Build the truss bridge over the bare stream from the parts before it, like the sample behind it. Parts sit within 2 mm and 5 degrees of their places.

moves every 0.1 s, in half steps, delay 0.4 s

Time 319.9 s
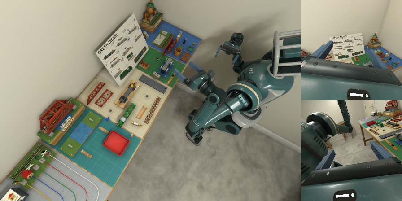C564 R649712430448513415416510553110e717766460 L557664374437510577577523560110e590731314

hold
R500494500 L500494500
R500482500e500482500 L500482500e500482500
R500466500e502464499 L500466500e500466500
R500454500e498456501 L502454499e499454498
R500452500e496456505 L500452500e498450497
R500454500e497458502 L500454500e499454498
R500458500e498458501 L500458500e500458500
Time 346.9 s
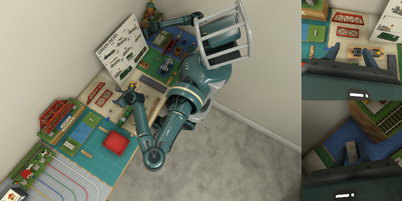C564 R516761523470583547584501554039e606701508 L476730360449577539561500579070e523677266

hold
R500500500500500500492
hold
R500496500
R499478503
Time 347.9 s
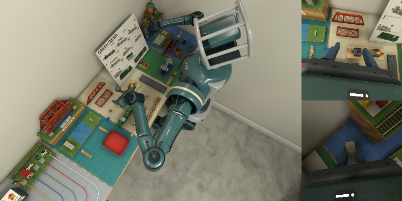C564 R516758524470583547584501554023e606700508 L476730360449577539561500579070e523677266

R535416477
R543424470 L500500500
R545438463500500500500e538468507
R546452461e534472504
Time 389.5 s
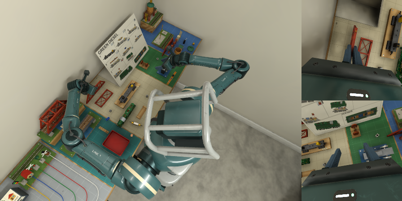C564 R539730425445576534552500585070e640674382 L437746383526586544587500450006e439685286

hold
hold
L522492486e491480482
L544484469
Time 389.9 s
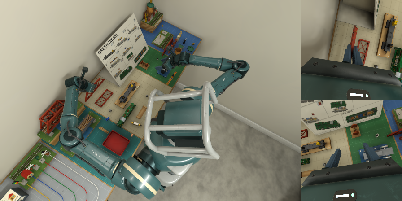C564 R539730425445576534552500585070e640674382 L437740383526586544587500450006e438682286

L559474452
L569468441
L569466429
L563466421
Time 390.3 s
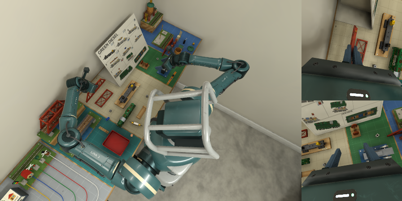C564 R539730425445577534552500585070e640674382 L440739381525586544587500451006e437680284

L551468412
L536470405
L523474399e494474406
L510476398e499482398
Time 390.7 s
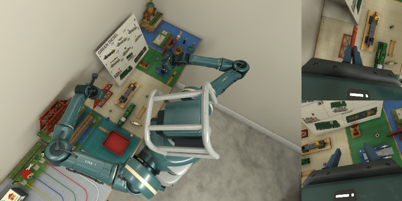C564 R539730425445576534552500585070e640674382 L455732367525586545587500451006e433671271

L496480398e504496395
L483484397e510508386
L476484396e518518384
L473484399e527524387
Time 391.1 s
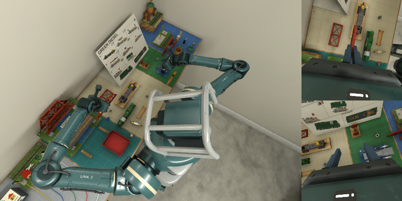C564 R539730425445576534552500585070e640674382 L462725346525586545587500451006e430664252

L464488400e535530389
L451494410e537534407
L428506440e525526443
L409518473
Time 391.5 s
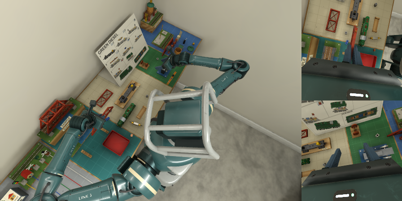C564 R539730425445576534552500585070e640674382 L458721323525586545587500451006e432665227

L403528508
L405532533
L411532543
L421532544
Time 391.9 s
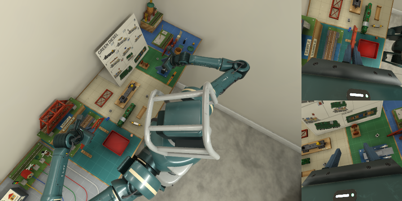C564 R539729425445576534552500585070e640674382 L445721307526586545587500450006e439671208

L446532530
L470532517e490504528
L488520508e496500512
L497506502e499498503
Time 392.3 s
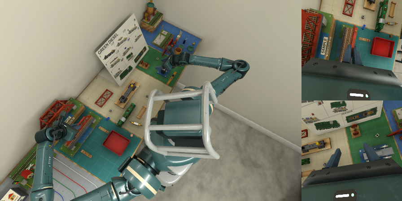C564 R539730425445576534552500585070e639673382 L425728314526586544587499450006e435672217

hold
hold
L496504500
L493510500498500501500
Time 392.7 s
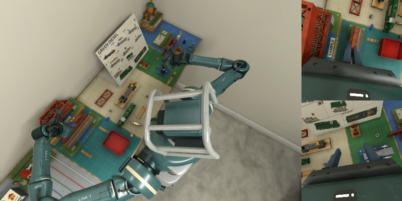C564 R539730425445576534552500585070e639674382 L419734317526586544587499450006e432673224

L494512502
L498510501
L500510500
L502510499
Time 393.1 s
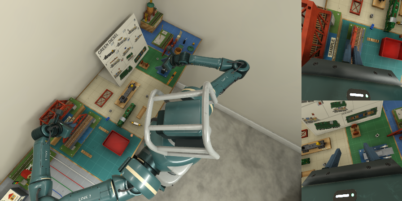C564 R539730425445576534552500585070e639674382 L419735317526586544587500450006e432673224

L500510500
L500510500
L500506500
hold
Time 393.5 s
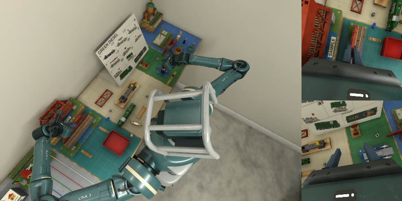C564 R539730425445576534552500585070e640674382 L418737318525586543587500450006e432674225

hold
L500500500500500500515
hold
L500498500
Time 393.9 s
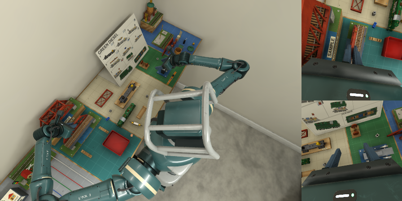C564 R539730425445576534552500585070e640674382 L418739318525586544587500450006e431675225

hold
hold
hold
hold
hold
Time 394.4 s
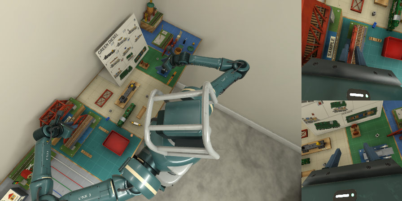C564 R539730425445576534552500585070e640674382 L418738318525586544587500450021e432675225

R504498514500508500460 L498474497
R510496530500518500460 L496446493
R514494543500528500460 L493434478500492500500
R515496552499534498460 L489442464502482499500
R517498556499536498466 L482466447504474500500
R520498556500538500500 L479490438504468500500
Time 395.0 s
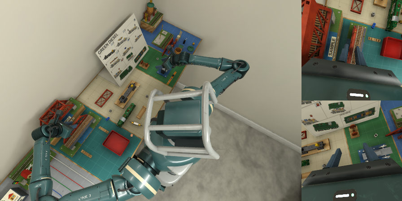C564 R540729427447576536556500583063e639674383 L418734317525586544587500450021e432674224

R520500556500538500500 L477502431504464500500
R519502555500536500500 L477504431504462500500
R519506555499536498500 L476502434506462501500
R519506555497536499500 L476502434506464501500
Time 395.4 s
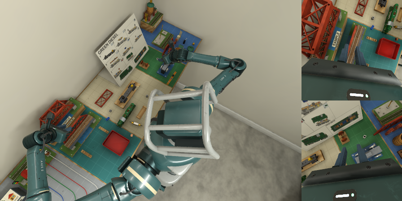C564 R543729439458577548575500566027e637675386 L415724308518585549594501465021e436672215

R519508555498536501500 L476502434506464501500
R519508552500536500500 L476502434504464500500
R519506552500536500500 L475502433504464500500
R519508552500538500500 L477502431504464500500
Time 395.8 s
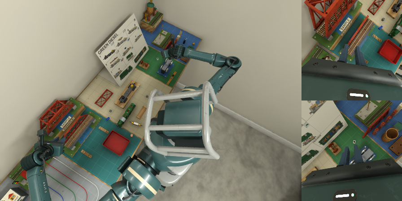C564 R548729451473578557591500542015e633677391 L410725293502583556600502493021e445677199

R519510552499538498500 L477502431506464501500e550534467
R520508554499536498500 L477504431504462502500
R521510551500536500500 L476502430506462501500
R520512549500536500500 L478502429504464500500
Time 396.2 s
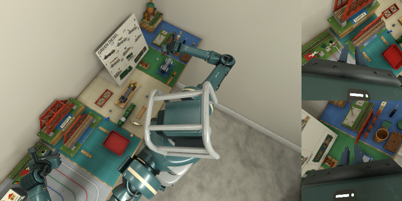C564 R552731463490578562599501516015e627680396 L404725278486581557598502521021e456683187

R518514550500536500500 L476504430503466501500
R518516550500536500500 L478508436503468501500
R520516549499534498500 L483518449503474501500e531518489
R518516546500532500500 L489524464503482501500
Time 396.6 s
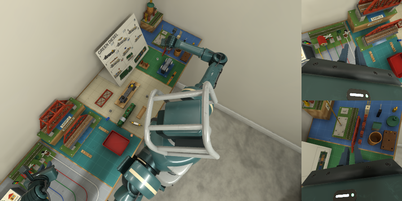C564 R557733474508579561599500487015e618684402 L399725262469578554588501548021e467690180

R513514535500526500500e458508516 L494516483
R508510523500518500500e470502510 L498506494500498500500
R503504512500510500500e483502504
Re494498502
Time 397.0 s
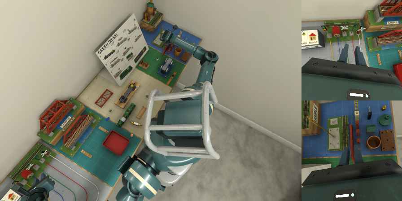C564 R561737485524579556592500461015e608688407 L395728249458577548575500566021e476694176

hold
hold
hold
hold
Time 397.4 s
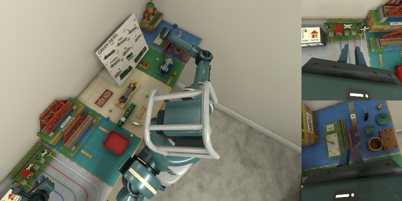C564 R562739490530580552587500450015e601689410 L394729248457577547574500568021e477694176

R508516516501498502500
R515532531
R515540531
R510544522
R505540511
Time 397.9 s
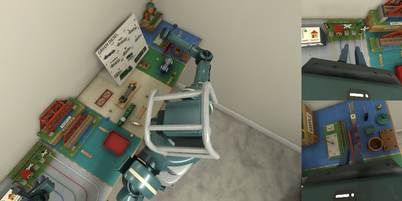C564 R562739490530579553587500450015e601689410 L394730248457577547574500568021e477695176

R501534502
R500520500
R500506500
hold
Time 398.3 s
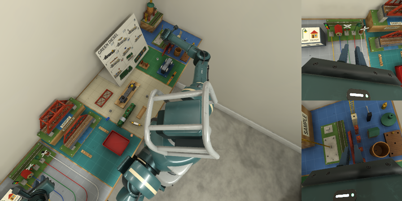C564 R565747496529580553587501451015e598692410 L394729248457577547574500568021e477695176

hold
R500500500500500500485
hold
hold
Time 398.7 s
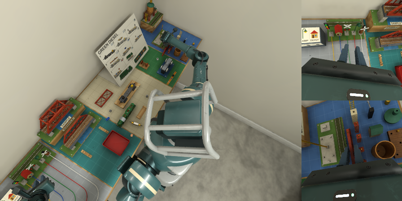C564 R565752496529579553587501451015e597693410 L394729248457577547574500568021e477695176

hold
R500498500
R500484500
R500468500
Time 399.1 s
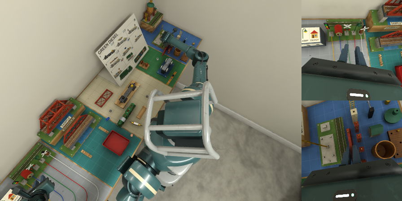C564 R565752496529579553587501451007e597693410 L394730248457577547574500568021e477695176

R500456500 L500500500
R500454500
R500460500
R500472500
R500486500
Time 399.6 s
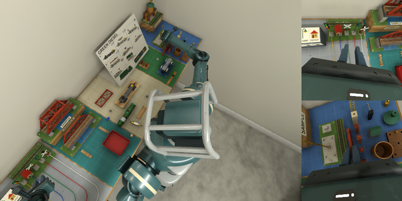C564 R565748496529579553587501451006e597692410 L394730248457577547574500568021e477695176

hold
hold
hold
R497474495500498500500
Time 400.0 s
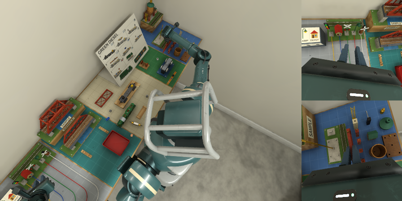C564 R565740496529579553587501451006e599690410 L394730248457577547574500568021e477695176

R492444491498494501500
R486420483498492501500
R478410474500488500500
R469408463500484500500
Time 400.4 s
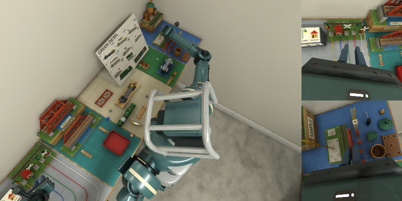C564 R565739496529579553587501451006e599690410 L394730248457577547574500568021e477695176

R460414450500482500500
R451428439500478500500
R444442432500472500500
R438458423500468500500
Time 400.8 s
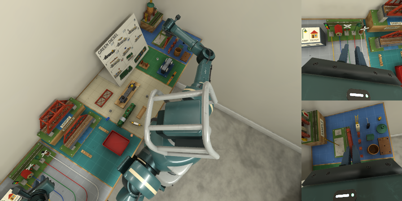C564 R561721491525580555591501458006e602686410 L394730248457577547574500568021e477695176

R435470418500466500500
R432484418500466500500
R430492417498464501500
R432498418497462499500e500494500 Le500500500
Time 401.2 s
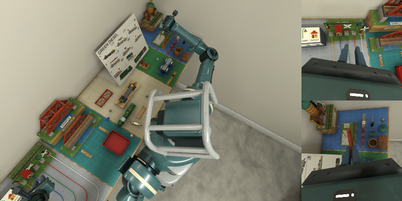C564 R550705477513579559597501477006e605682409 L394730248457577547574500568021e477695176

R435498418500462500500
R437498421500462500500
R437498424498462501500
R442496428498462501500
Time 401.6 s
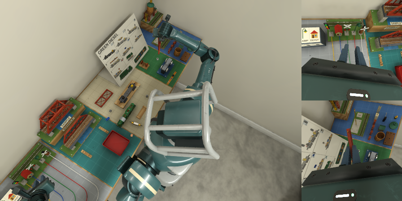C564 R535702459497579561600501503006e606682408 L394730248457577547574500568021e477695176

R444496429500462500500
R445498430500462500500
R445498430498462501500
R448496434500464500500e477496508
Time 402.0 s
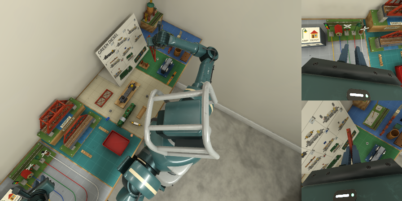C564 R521701441479579558595501532006e605681409 L394730248457577547574500568021e477694176

R448496431500462500500e476494506 Le500496500
R448496431500462500500e471498507
R449496433500462500500e469502508
R450494434498462501500e468500506
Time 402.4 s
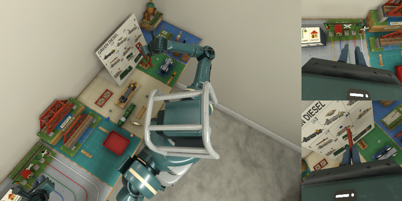C564 R509700426464579549582501558006e600682410 L394729248457577547574500568021e477694176

R452496433499462503500e467498505
R452496433501462502500
R452496433500462500500
R453496435500464500500
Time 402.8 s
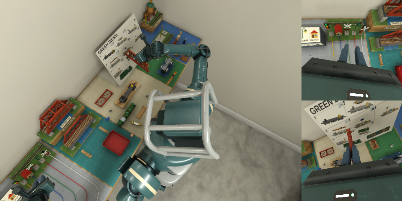C564 R498699411451579537561501579006e593681412 L394730248457577547574500568021e477694176

R454496432500464500500
R454496432500462500500
R454498432500462500500
R452498429501462502500
